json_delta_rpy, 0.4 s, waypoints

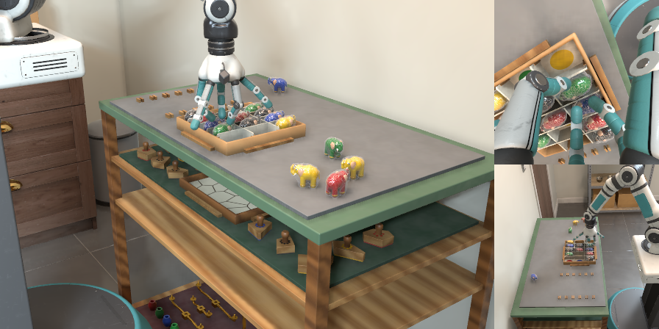R 428 -251 78, 0 0 -100, -12 99 0, 35, tips 0 -26 146, 108 -35 133, 15 20 146, -15 21 147, -112 -36 129. Base. Camera -307 -1413 522, 53 76 -38, 82 -57 0

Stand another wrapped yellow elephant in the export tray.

{"arm": {"position": {"x": 6.4, "y": -139.6, "z": 11.5}, "rotation": {"roll": 0.4, "pitch": 0.0, "yaw": -22.6}, "grip": 0.26, "thumb": {"thumb_x": 0.0, "thumb_y": -3.0, "thumb_z": 0.0}, "index": {"index_x": 3.9, "index_y": -1.0, "index_z": -3.9}, "middle": {"middle_x": 2.0, "middle_y": 3.0, "middle_z": 0.0}, "ring": {"ring_x": -2.0, "ring_y": 3.0, "ring_z": -1.0}, "little": {"little_x": 0.2, "little_y": -0.2, "little_z": 0.1}}, "base": {"forward": 0.0, "left": -0.1, "turn_left": 0.0}}
